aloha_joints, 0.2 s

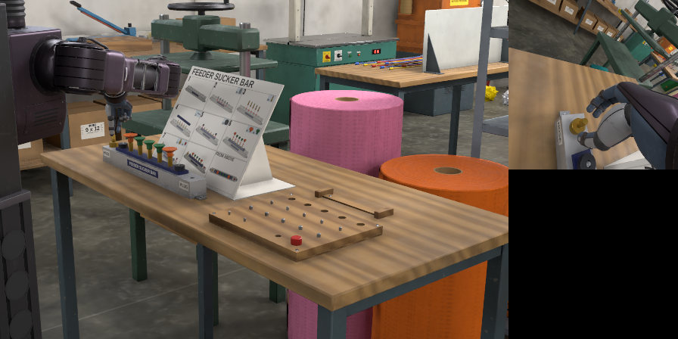R joints 78 0 -89 72 52 -60 55, 560 168 94, -4 7 -100, 90 43 0, 31, tips 13 18 105, 20 62 105, 5 62 106, -8 34 55, -18 33 50. Torso joints 640. Base. Camera -1039 -1154 550, 85 46 -27, 48 -88 0
[1.363, 0.009, -1.546, 1.248, 0.907, -1.046, 0.961, 0.39, 0.013, 0.018, 0.105, 0.020, 0.062, 0.105, 0.005, 0.062, 0.106, -0.008, 0.034, 0.055, -0.018, 0.033, 0.050, 0.640, 0.000, 0.000, 0.000]

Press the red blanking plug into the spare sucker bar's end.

[1.434, 0.139, -1.531, 1.468, 0.935, -1.148, 1.042, 0.37, 0.013, 0.019, 0.105, 0.020, 0.060, 0.105, 0.005, 0.060, 0.106, -0.008, 0.034, 0.055, -0.017, 0.033, 0.050, 0.640, 0.000, 0.000, 0.000]
